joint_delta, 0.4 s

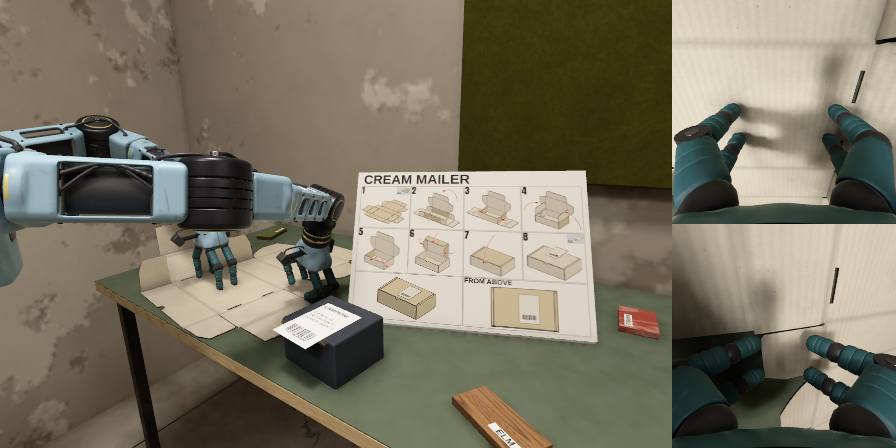R joints 83 33 -100 61 -69 67 111, 585 -178 7, 0 34 -94, -1 94 34, 39, tips 19 -28 112, 19 28 113, -19 28 112, -19 -28 112. L joints 100 15 -118 86 102 -66 -23, 477 36 16, 1 0 -100, -1 100 0, 90, tips 19 54 131, 19 -53 131, -19 -53 131, -19 53 131. Torso joints 613. Base. Camera 90 -826 374, 66 71 -26, 73 -69 -4

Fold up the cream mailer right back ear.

R501487500495499500509501t500499501i500500500m500500500r500500500 L486494493489495509497497t500496501i500500501m500501501r500497501 T499
